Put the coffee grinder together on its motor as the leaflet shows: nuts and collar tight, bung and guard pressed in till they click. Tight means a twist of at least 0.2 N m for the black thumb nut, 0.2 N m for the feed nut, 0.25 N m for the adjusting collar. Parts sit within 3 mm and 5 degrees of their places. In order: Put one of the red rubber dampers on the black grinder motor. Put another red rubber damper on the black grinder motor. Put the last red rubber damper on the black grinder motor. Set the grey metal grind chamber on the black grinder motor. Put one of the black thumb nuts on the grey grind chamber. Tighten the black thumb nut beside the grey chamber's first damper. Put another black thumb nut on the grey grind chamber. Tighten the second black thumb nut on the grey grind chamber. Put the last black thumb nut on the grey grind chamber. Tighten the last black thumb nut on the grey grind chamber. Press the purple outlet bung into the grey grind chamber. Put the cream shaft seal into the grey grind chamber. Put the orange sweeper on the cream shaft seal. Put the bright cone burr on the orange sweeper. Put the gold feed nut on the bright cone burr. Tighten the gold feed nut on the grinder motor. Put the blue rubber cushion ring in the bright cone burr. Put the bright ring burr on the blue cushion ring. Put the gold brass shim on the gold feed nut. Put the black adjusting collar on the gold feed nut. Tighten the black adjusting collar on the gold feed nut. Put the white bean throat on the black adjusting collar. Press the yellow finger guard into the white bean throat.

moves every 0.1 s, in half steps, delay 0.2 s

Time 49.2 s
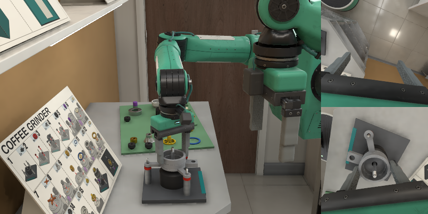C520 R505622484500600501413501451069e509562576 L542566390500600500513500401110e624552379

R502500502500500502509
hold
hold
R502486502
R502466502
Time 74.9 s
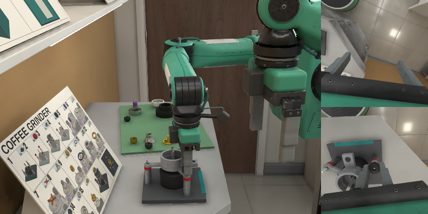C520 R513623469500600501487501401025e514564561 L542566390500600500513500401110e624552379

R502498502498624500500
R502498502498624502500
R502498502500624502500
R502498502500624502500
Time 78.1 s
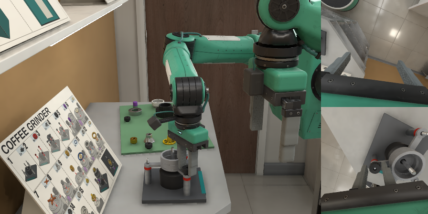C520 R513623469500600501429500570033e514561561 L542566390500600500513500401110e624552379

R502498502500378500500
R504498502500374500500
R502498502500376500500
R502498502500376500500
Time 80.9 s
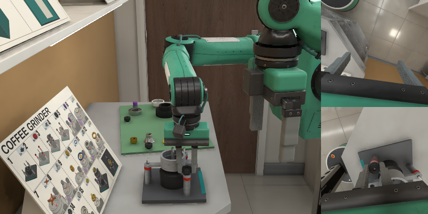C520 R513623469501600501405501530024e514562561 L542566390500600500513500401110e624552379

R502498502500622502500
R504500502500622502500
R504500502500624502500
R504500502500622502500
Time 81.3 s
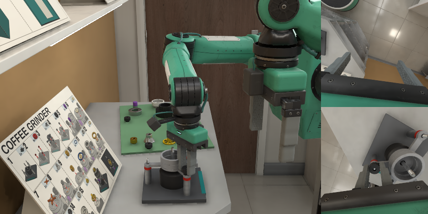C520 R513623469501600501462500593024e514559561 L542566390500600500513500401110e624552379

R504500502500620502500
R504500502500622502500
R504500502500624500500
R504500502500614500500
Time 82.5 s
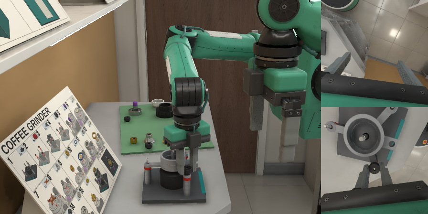C520 R513623469500600501592500540024e516554560 L542566390500600500513500401110e624552379

R502500502500512500500
hold
hold
R502500504500502500514
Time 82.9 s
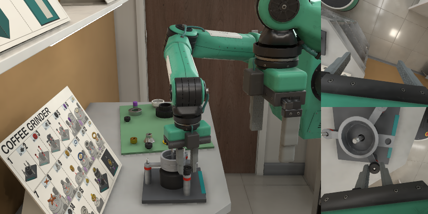C520 R513623469500600501596500527024e516554560 L542566390500600500513500401110e624552379

R502500504500502500509
hold
hold
R502488502
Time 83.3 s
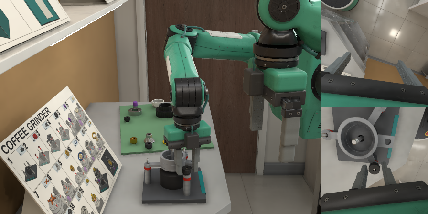C520 R513623469500600501597500526033e516554560 L542566390500600500513500401110e624552379

R502474502
R502450506500490500500
R499428514500470500500
R490424538500452500500
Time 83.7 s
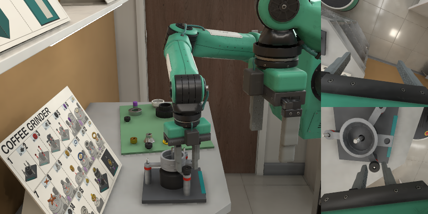C520 R513618469500600501596500528033e516551561 L542566390500600500513500401110e624552379

R477440567500442500500
R470468591500434498500
R465496602500426498500
R465514604500420500508
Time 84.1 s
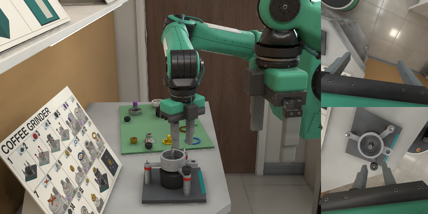C520 R509606481500600501577499563033e512546573 L542566390500600500513500401110e624552379

R465520604502416500500
R465522604502410500500
R465524604502408500500
R465524602500408500500
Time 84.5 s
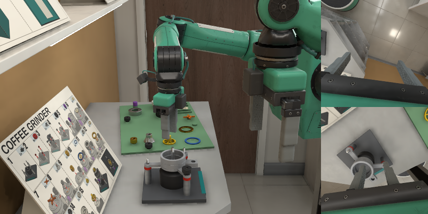C520 R501610503500600501527499596041e508551595 L542566390500600500513500401110e624552379

R465522604502406498500
R465524604502406498500
R465526604502408500500
R467536599500412500500
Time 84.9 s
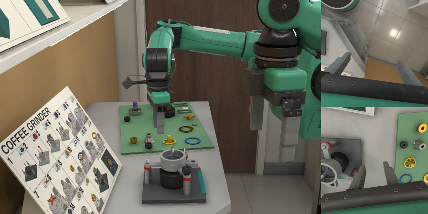C520 R493616524500600501462499593041e507557615 L542566390500600500513500401110e625552379

R474546585500416500500
R481556563502422500500
R488558537502428500500
R495550520502436500500
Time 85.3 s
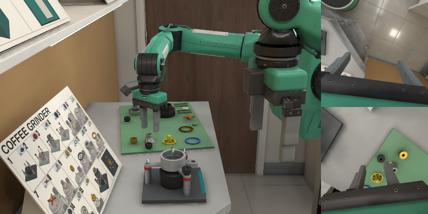C520 R488625541500600501416499554041e510564630 L542565390500600500513500401110e625552379

R498536510500444500500
R500520504500460500500
R502506502500480500500
R502500502
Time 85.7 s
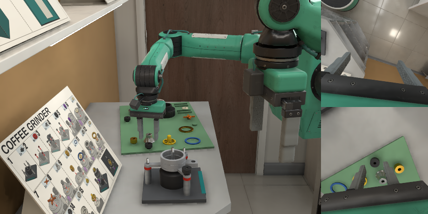C520 R486633543500600501402500518041e510569632 L542566390500600500513500401110e625552379

hold
hold
R502506502
R502516504
R502522504
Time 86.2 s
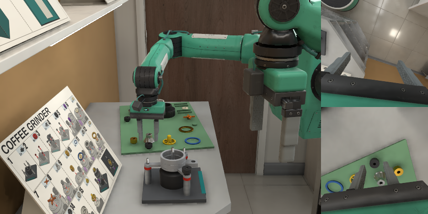C520 R486634543500600501401500515041e510569632 L542566390500600500513500401110e625552379

R500520502
R500516500
R502510502
R502504502
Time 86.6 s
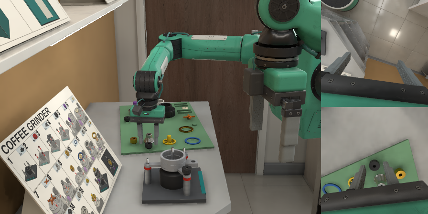C520 R486638543500600501401500515041e510571632 L542566390500600500513500401110e625552379

hold
R502500502
hold
hold
hold
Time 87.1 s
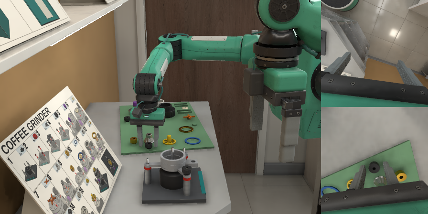C520 R486639543500600501401500515041e510572632 L542566390500600500513500401110e625552379

R502498502500500500477
hold
hold
hold
R502492502500492500500
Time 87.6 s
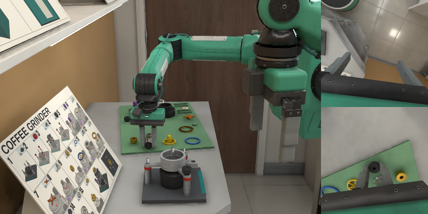C520 R486639543500600501401500515025e510572632 L542566390500600500513500401110e625552379

R502480502500474500493
R502462498500458500500
R502446490500448500500e498470492
R501436476500440500500e493468474
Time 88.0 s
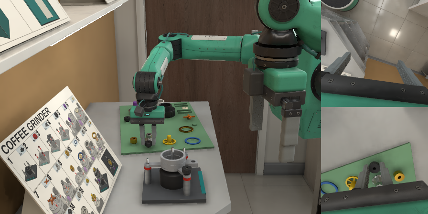C520 R486636543500600501400500499025e510570632 L542566390500600500513500401110e625552379

R502436462500434498500e490470459
R503444446500430498500
R503456436500424500500
R503464430500422500500
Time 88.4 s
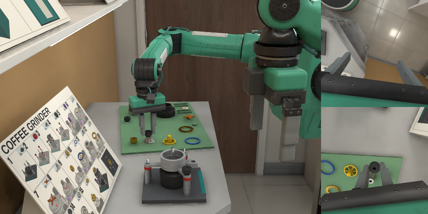C520 R486623535500600501411501454025e508564625 L542566390500600500513500401110e625552379

R503470428500418500500
R503474426500416500500
R504476424500414500500
R504476424500414500500
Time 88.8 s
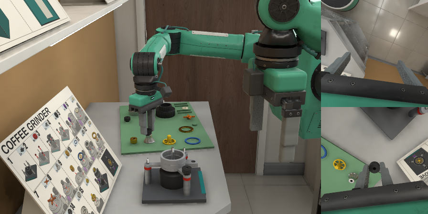C520 R487617520500600501451501413025e506562610 L542566390500600500513500401110e624552379

R504476424500414500500
R503476428500418500500
R503476426500420500500
R503478426500422500500
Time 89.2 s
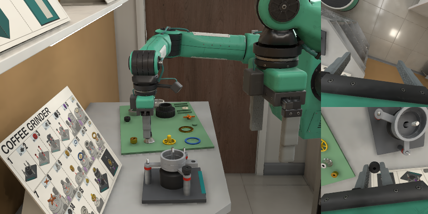C520 R487613504500600502510501401025e506561594 L542566390500600500513500401110e624552379

R503484430500426500500
R503494440498430500500
R502506452498436500500
R501514470500444500500
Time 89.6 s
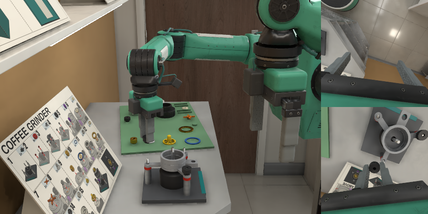C520 R487610489501600501560501420025e508560578 L542566390500600500513500401110e624552379

R503516486500452500500
R502512496498466500500
R502506500498482502500
hold
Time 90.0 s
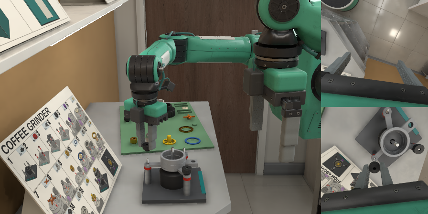C520 R487613484501600501584500445025e509562574 L542566390500600500513500401110e624552379

hold
R502498504
R502502504
R502506506
R504508504
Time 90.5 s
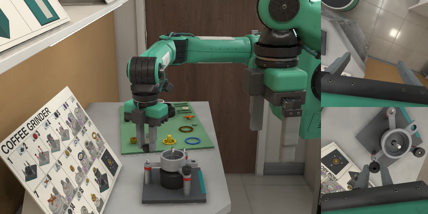C520 R487613484500600501585500448025e509563574 L542566390500600500513500401110e624552379

R502508504
R502508502
R502508502
R502508502
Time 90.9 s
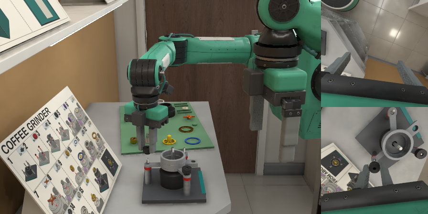C520 R487615485500600501585500447025e509564575 L542566390500600500513500401110e624552379

R502508502
R502508502
R502510502
R502510502
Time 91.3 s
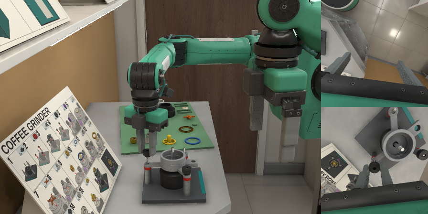C520 R487617484500600501585500447025e509565575 L542566390500600500513500401110e624552379

R504508502
R504508502
R502508504
R502508504
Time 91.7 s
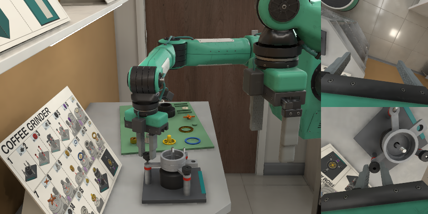C520 R487620484500600501585501447025e509566575 L542566390500600500513500401110e624552379

R502508502
hold
hold
hold
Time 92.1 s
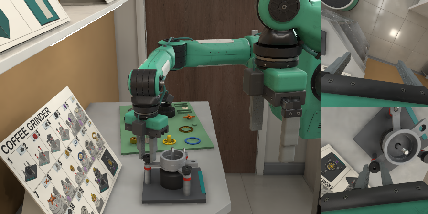C520 R487621485500600501585501447025e509567575 L542566390500600500513500401110e624552379

R504502502500548498490
R504502502500596498500
R504502502500618500500
R504502502500620500500
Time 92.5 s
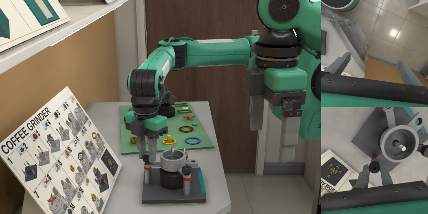C520 R487621485500600501564501423025e509567574 L542566390500600500513500401110e624552379

R504502502500622500500
R504502502500622500500
R504502502500622500500
R504502502500622500500
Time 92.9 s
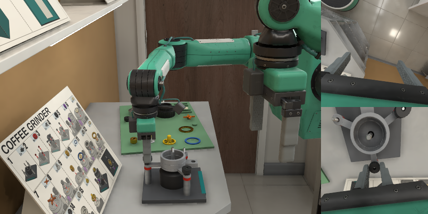C520 R487622485501600501483501401025e509566574 L542566390500600500513500401110e624552379

R504502502500622502500
R504502502500620502500
R502502502500622500500
R502502502500622500500
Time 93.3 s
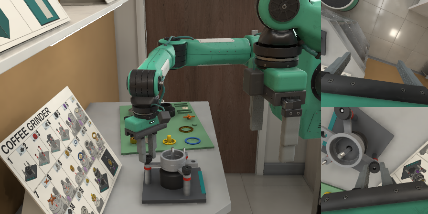C520 R487622485501600501414501449025e509565574 L542566390500600500513500401110e624552379

R502502502500622502500
R502502502500622502500
R502502502500622502500
R502502502502622502500
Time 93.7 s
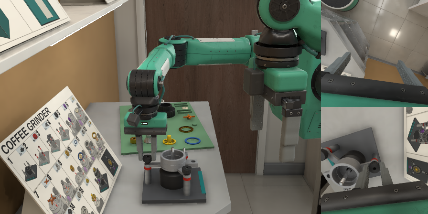C520 R487622485501600501405501533025e509565574 L542566390500600500513500401110e624552379

R502502502502624502500
R502502502502622502500
R502502502502622502500
R502502502502622502500e504488496
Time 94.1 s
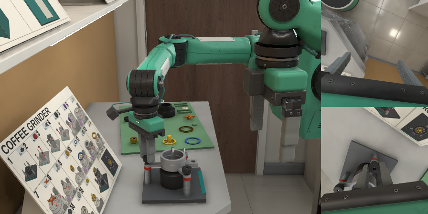C520 R487622485501600501464500593025e509564574 L542566390500600500513500401110e624552379

R502502502502624502500
R502502502502622502500
R504502502502622502500
R504502502502620500500
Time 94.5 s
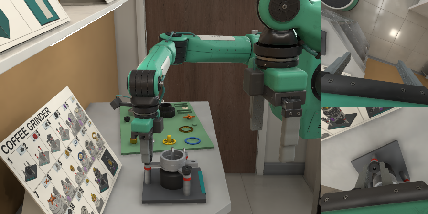C520 R487622485501600501548499588025e509561574 L542566390500600500513500401110e624552379

R504502502500620500500
R504502502500616500500
R504502504500574500500
hold
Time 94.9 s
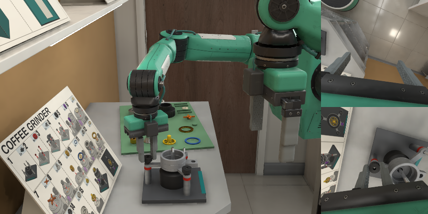C520 R487622484501600501598499522025e510559574 L542566390500600500513500401110e624552379

hold
hold
R504502502502452500515
R504502504500402500508
